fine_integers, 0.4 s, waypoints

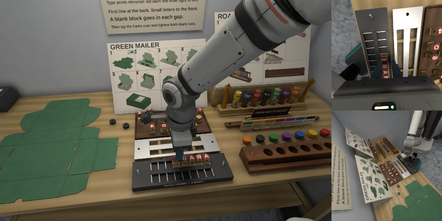R 470 14 73, 0 -1 -100, 83 -55 1, 26. Base. Camera 226 261 521, 60 -49 -63, -64 -77 -1
47044,1433,7252,27621,14818,18,2584,0,0,0

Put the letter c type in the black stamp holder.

54107,-12503,7669,28560,13051,58,2584,-19,0,0
